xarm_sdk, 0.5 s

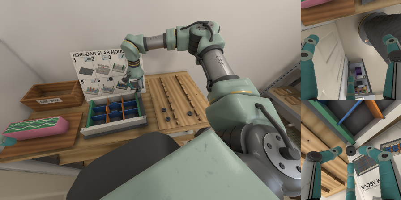R 537 -182 114, 0 0 -100, 100 5 0, 43, tips 0 -30 147, 25 14 147, -26 15 147. L 315 302 299, 0 0 -100, 0 -100 0, 142, tips 0 82 147, 71 -41 147, -71 -41 147. Base. Head -28 50. Camera 94 -36 540, 56 -30 -77, -47 -88 0
right.set_servo_cartesian([537.0, -182.3, 114.5, -179.8, 0.0, 93.1])
right.set_gripper_position(258)
right.move_thumb(0.0, -30.0, 146.9)
right.move_index(25.4, 13.9, 146.7)
right.move_middle(-25.8, 14.8, 146.9)
left.set_servo_cartesian([315.4, 302.4, 298.9, -180.0, 0.2, 0.0])
left.set_gripper_position(850)
left.move_thumb(0.0, 82.0, 146.6)
left.move_index(71.1, -41.1, 146.5)
left.move_middle(-71.1, -41.0, 146.5)
base.move(0.0, 0.0, 0.0)
head.move(-28.3, 50.2)

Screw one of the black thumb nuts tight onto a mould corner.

right.set_servo_cartesian([537.0, -182.1, 101.4, -179.9, 0.0, 93.1])
right.set_gripper_position(259)
right.move_thumb(0.0, -29.8, 146.9)
right.move_index(25.7, 13.9, 146.8)
right.move_middle(-25.9, 14.8, 147.0)
left.set_servo_cartesian([314.5, 302.9, 299.2, -180.0, 0.1, 0.0])
base.move(-0.1, 0.0, 0.0)
